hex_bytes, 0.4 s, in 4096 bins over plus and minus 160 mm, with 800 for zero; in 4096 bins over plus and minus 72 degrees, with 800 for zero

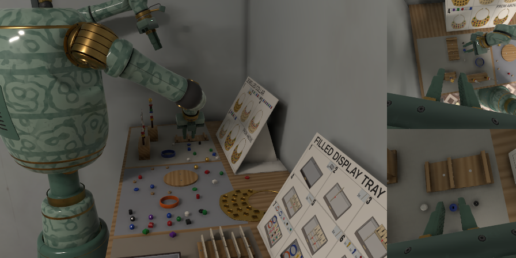R -41 546 1518, -10 86 49, 98 1 18, 26. L -160 183 1644, 37 92 -10, -24 0 -97, 26. Base. Camera 591, -1 32 95, 100 4 0

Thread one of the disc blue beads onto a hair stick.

7CB8138517FA7FB805C42800800800800800800C28800800800
